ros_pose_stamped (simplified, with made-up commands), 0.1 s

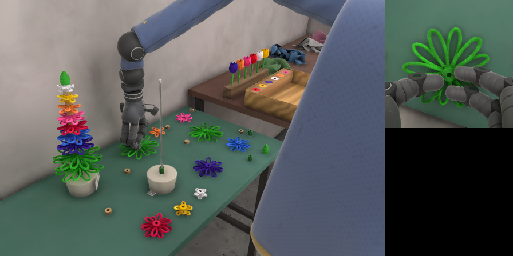R 788 49 30, -1 -1 -100, -56 83 0, 8, tips 0 -19 159, 15 17 161, -15 6 158. Camera -119 553 674, 67 -56 -49, -63 -78 3
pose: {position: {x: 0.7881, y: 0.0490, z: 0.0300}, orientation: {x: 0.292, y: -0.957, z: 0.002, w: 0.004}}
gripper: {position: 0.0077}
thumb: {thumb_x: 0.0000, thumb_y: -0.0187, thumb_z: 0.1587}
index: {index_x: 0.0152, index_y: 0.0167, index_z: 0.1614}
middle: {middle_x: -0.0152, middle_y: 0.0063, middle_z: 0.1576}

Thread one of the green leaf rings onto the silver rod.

pose: {position: {x: 0.7880, y: 0.0493, z: 0.0713}, orientation: {x: 0.291, y: -0.957, z: 0.002, w: 0.005}}
gripper: {position: 0.0000}
thumb: {thumb_x: 0.0000, thumb_y: -0.0129, thumb_z: 0.1557}
index: {index_x: 0.0152, index_y: 0.0076, index_z: 0.1572}
middle: {middle_x: -0.0152, middle_y: 0.0044, middle_z: 0.1576}
